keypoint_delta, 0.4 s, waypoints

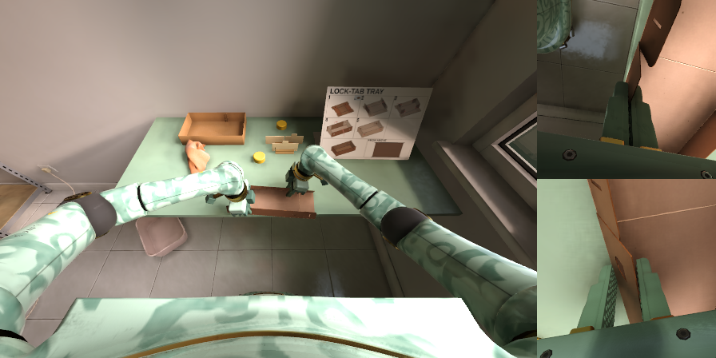R 82 614 380, -28 96 1, -2 1 -100, 21. L -73 593 287, 18 98 2, 4 -2 100, 0. Base. Head 0 54. Camera 1393, 0 81 58, 100 0 0

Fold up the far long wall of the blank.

R495485516507502527505502473 L498500500503499497504499506 B500500499
